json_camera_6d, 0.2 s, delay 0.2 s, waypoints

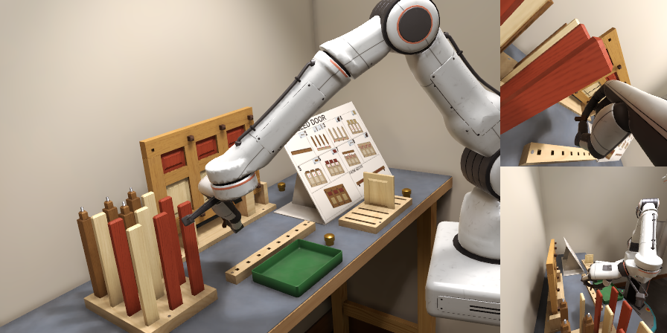R -47 132 1192, 27 68 68, -49 -52 70, 0, tips 25 52 154, 26 81 156, 9 64 89, -14 61 80, -31 59 72. Base. Camera 610, -11 -95 -30
{"arm": {"position": [-0.047, 0.132, 1.192], "rotation": [-0.831, 0.523, -0.188, -0.485, -0.517, 0.705], "gripper": 0.000, "thumb": [0.025, 0.052, 0.154], "index": [0.026, 0.081, 0.156], "middle": [0.009, 0.064, 0.089], "ring": [-0.014, 0.061, 0.080], "little": [-0.031, 0.059, 0.072]}, "base": [0.000, 0.000, 0.000]}

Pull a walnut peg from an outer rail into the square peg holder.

{"arm": {"position": [-0.005, 0.187, 1.197], "rotation": [-0.515, 0.808, -0.287, -0.741, -0.251, 0.623], "gripper": 0.000, "thumb": [0.025, 0.058, 0.151], "index": [0.027, 0.075, 0.153], "middle": [0.009, 0.064, 0.089], "ring": [-0.014, 0.061, 0.079], "little": [-0.030, 0.059, 0.073]}, "base": [0.000, 0.001, 0.000]}
